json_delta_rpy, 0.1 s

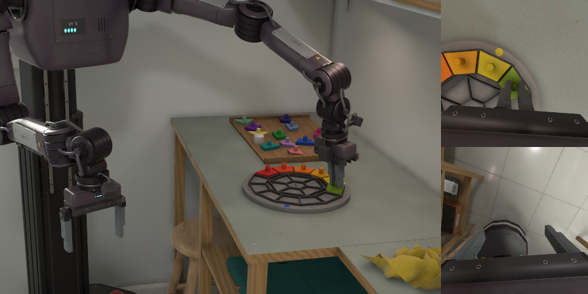R 481 -167 811, 0 0 -100, 0 -100 0, 110. L 574 487 823, 1 17 -98, 100 -7 0, 11. Base. Camera 1632 -748 1465, -74 59 -33, 61 79 3

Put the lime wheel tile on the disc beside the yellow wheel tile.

{"left": {"position": {"x": 0.0, "y": 0.3, "z": -0.6}, "grip": 0.00}}
